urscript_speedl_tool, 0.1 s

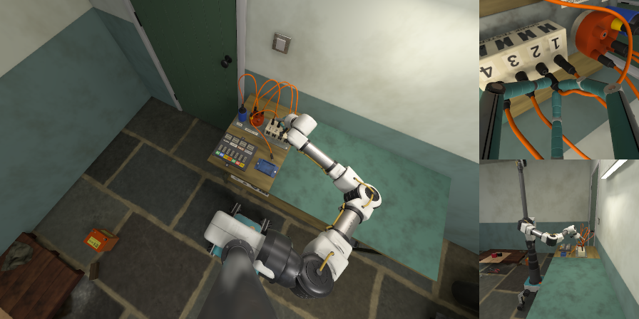R 235 920 602, -15 79 60, -25 -62 75, 12, tips 0 -20 200, 8 1 196, -8 0 196. Base. Camera 1069, 0 93 36, 100 0 0

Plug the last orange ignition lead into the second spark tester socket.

speedl(in_tool([0.001, -0.006, 0.012, 0.00, 0.00, 0.00]), a=5)
rq_move(238)
set_thumb([0.000, 0.000, 0.000])
set_index([0.000, 0.000, 0.000])
set_middle([0.000, 0.000, 0.000])
set_base([0.000, 0.000, 0.00])
